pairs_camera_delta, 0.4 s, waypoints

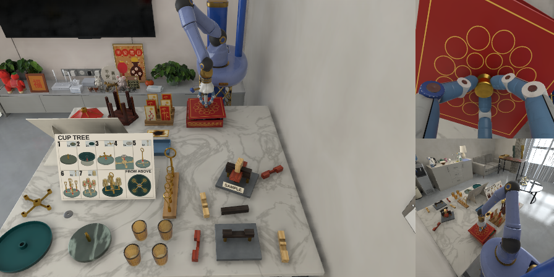R -8 -207 1675, 0 78 63, 5 -63 78, 19, tips 0 -19 145, 15 8 145, -13 8 144. Base. Camera 1027, 0 -77 -64

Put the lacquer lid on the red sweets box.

position x=-13 y=-9 z=+10 rotation rx=+0.3 ry=-0.1 rz=+0.0 grip=-15 thumb thumb_x=+0 thumb_y=+18 thumb_z=-9 index index_x=-21 index_y=-15 index_z=-15 middle middle_x=+19 middle_y=-13 middle_z=-13
